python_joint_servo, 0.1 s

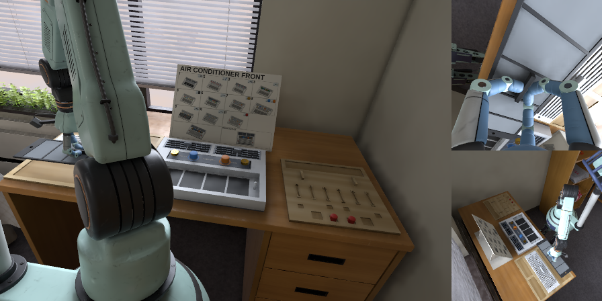R joints -45 22 113 -12 37 54, 294 319 83, 1 1 -100, 100 1 1, 5, tips 0 -14 132, 8 6 131, -4 6 132. Torso joints 193. Base. Camera -325 -175 562, 84 7 -54, 13 -99 7
arm.servo_j([-0.790, 0.381, 1.975, -0.215, 0.654, 0.945])
arm.gripper.move(0.005)
arm.move_thumb(0.000, -0.014, 0.132)
arm.move_index(0.008, 0.006, 0.131)
arm.move_middle(-0.004, 0.006, 0.132)
torso.move(0.193)
base.move(0.000, 0.000, 0.000)

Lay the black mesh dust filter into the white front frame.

arm.servo_j([-0.694, 0.287, 2.081, -0.199, 0.634, 0.840])
arm.gripper.move(0.000)
arm.move_thumb(0.000, -0.004, 0.126)
arm.move_index(-0.002, -0.001, 0.123)
arm.move_middle(0.005, -0.004, 0.123)
